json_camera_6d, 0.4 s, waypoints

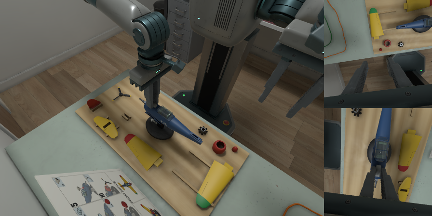R -33 -20 640, -2 61 79, -67 57 -47, 15. L 263 -10 424, -2 61 79, -74 -54 40, 54. Base. Camera 1427, 2 -62 -79
{"right": {"position": [-0.033, -0.020, 0.640], "rotation": [0.740, 0.541, -0.399, -0.672, 0.574, -0.468], "gripper": 0.015}, "left": {"position": [0.263, -0.010, 0.424], "rotation": [-0.672, 0.577, -0.464, -0.740, -0.541, 0.399], "gripper": 0.054}, "base": [0.000, 0.000, 0.000]}

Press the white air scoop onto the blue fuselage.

{"right": {"position": [-0.033, -0.023, 0.637], "rotation": [0.734, 0.544, -0.407, -0.679, 0.571, -0.461], "gripper": 0.000}, "left": {"position": [0.262, -0.009, 0.423], "rotation": [-0.672, 0.576, -0.465, -0.740, -0.541, 0.401], "gripper": 0.054}, "base": [0.000, 0.001, -0.001]}
